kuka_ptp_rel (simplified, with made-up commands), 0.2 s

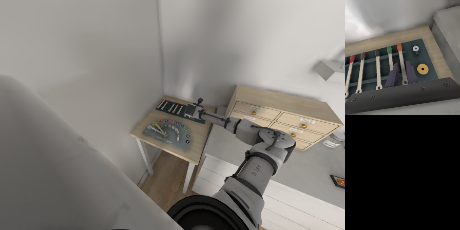R joints 22 89 -105 101 40 -65 -94, 841 257 836, 69 12 -71, 18 -98 0, 19. Torso joints 623. Camera 237 47 1418, 59 41 -70, 57 -82 0

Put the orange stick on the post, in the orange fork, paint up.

PTP_REL {A1 -0.04, A2 -0.27, A3 -0.24, A4 -0.13, A5 -0.36, A6 0.14, A7 0.15}
